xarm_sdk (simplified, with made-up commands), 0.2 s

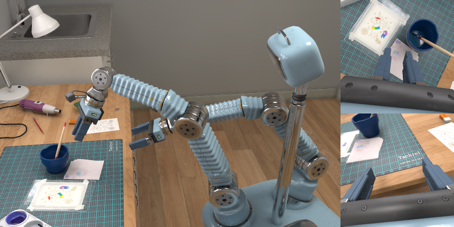R 326 463 64, 37 85 -39, 92 -40 1, 94. L 258 683 178, 0 50 -87, 100 0 0, 26. Camera -893 825 902, 80 -34 -50, -39 -92 0
right.set_servo_cartesian([326.2, 463.3, 63.8, 179.1, -67.2, 67.5])
right.set_gripper_position(850)
left.set_servo_cartesian([257.6, 682.5, 178.2, 179.8, -29.8, 90.2])
left.set_gripper_position(238)

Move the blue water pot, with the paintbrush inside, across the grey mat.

finish()
